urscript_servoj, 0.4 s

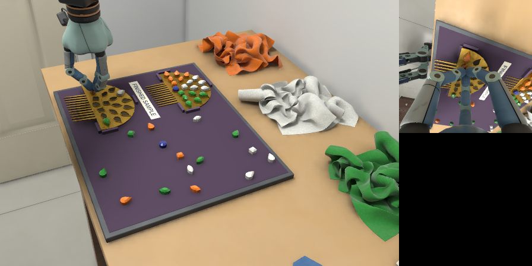R joints -40 41 86 -8 46 57, 416 366 854, 0 0 -100, 98 -21 0, 1, tips 0 -8 145, 8 4 146, -7 4 145. Torso joints 251. Base. Camera 278 -388 1335, 36 69 -63, 90 -43 3
servoj([-0.6920, 0.7145, 1.5020, -0.1352, 0.8089, 0.9904])
rq_move(254)
set_thumb([0.000, -0.008, 0.145])
set_index([0.008, 0.004, 0.146])
set_middle([-0.007, 0.004, 0.145])
set_torso([0.251])
set_base([0.000, 0.000, 0.0000])

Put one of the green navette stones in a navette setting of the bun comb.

servoj([-0.5803, 0.6667, 1.5594, -0.1182, 0.7869, 0.9742])
rq_move(221)
set_thumb([0.000, -0.017, 0.146])
set_index([0.016, 0.009, 0.147])
set_middle([-0.015, 0.008, 0.146])
set_base([0.000, 0.000, -0.0001])
